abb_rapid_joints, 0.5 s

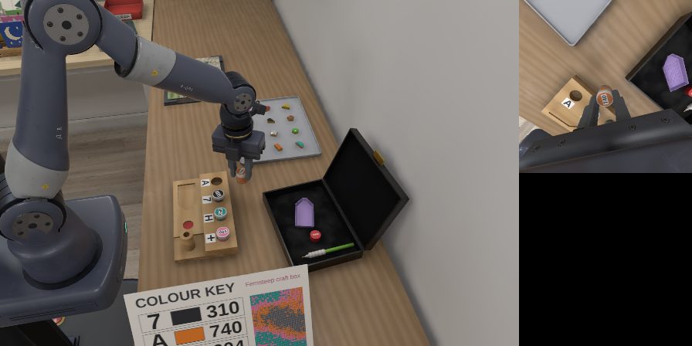R joints -17 33 93 -1 55 -45, 470 127 84, 0 -1 -100, 89 -46 1, 27. Torso joints 429. Base. Camera 411 -554 758, 11 70 -70, 98 -17 -2
MoveAbsJ [-17.5,32.7,92.7,-0.7,54.6,-44.6], vmax, fine, tool0;
g_MoveTo 26.8;
Set_torso [428.8];
Set_base [0.0,0.0,0.0];

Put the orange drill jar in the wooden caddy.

MoveAbsJ [-24.5,28.5,102.6,-0.3,49.0,-50.0], vmax, fine, tool0;
g_MoveTo 22.9;
Set_base [0.0,0.1,0.0];
